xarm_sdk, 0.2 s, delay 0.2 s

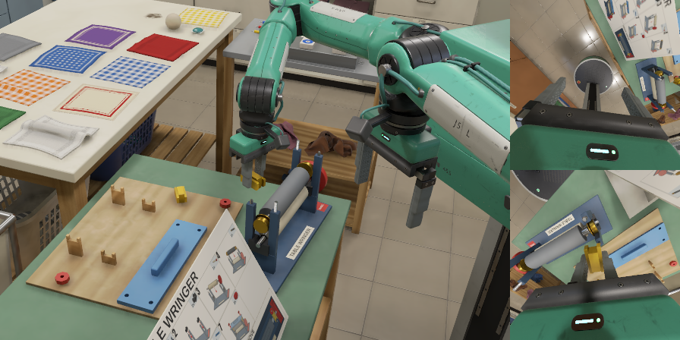R 400 -371 252, 0 -1 -100, 96 28 0, 27. L 420 57 492, 0 0 -100, 0 -100 0, 110. Base. Camera 952 572 999, -42 -72 -55, -87 48 4
right.set_servo_cartesian([400.2, -371.0, 251.6, 180.0, 0.6, 106.4])
right.set_gripper_position(206)
left.set_servo_cartesian([420.3, 56.7, 492.2, -179.9, 0.2, 0.0])
left.set_gripper_position(850)
base.move(0.0, 0.0, 0.0)

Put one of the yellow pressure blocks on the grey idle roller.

right.set_servo_cartesian([393.2, -335.7, 240.3, 180.3, 0.4, 123.4])
right.set_gripper_position(11)
left.set_servo_cartesian([420.3, 56.6, 492.4, -180.0, 0.1, 0.0])
